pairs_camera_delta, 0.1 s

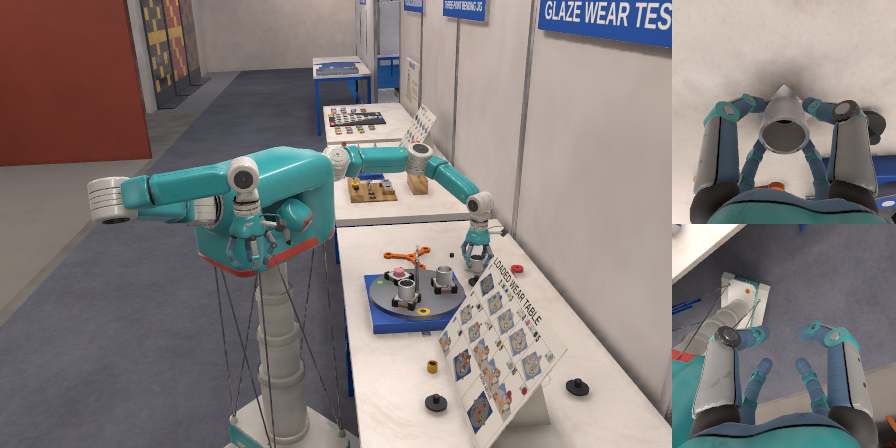R -194 89 1275, 4 92 39, -94 16 -29, 44, tips 0 -29 123, 29 0 123, 0 29 123, -29 0 123. L 483 128 1885, 4 92 40, 68 27 -68, 57, tips 0 35 123, 35 0 123, 0 -35 123, -36 0 123. Base. Camera 897, -4 -92 -38

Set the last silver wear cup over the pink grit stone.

R: position x=+0 y=+0 z=+0 thumb thumb_x=+0 thumb_y=+0 thumb_z=+0 index index_x=+0 index_y=+0 index_z=+0 middle middle_x=+0 middle_y=+0 middle_z=+0 ring ring_x=+0 ring_y=+0 ring_z=+0 | L: position x=+0 y=+1 z=+0 grip=-10 thumb thumb_x=+0 thumb_y=-3 thumb_z=-1 index index_x=-5 index_y=+0 index_z=-1 middle middle_x=+0 middle_y=+4 middle_z=-1 ring ring_x=+5 ring_y=+0 ring_z=-1 | base forward=+0 left=+0 turn_left=+0.0
